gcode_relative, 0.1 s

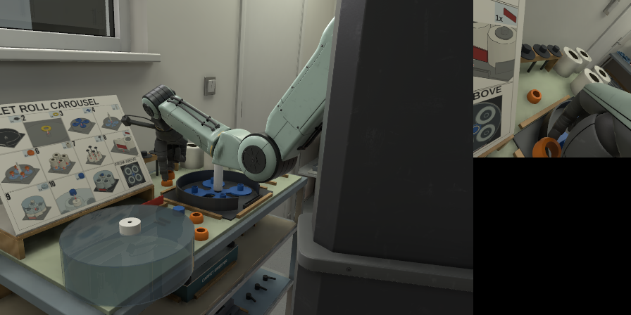R 472 510 986, 0 0 -100, 100 3 0, 20, tips 19 29 149, 20 82 150, 8 54 75, -14 52 68. Base. Camera -535 151 1342, 95 14 -27, 16 -99 5

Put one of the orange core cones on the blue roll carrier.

G91 G1 X12.4 Y-9.9 Z-0.5 A-0.2 B0.1 C4.1 S4.4
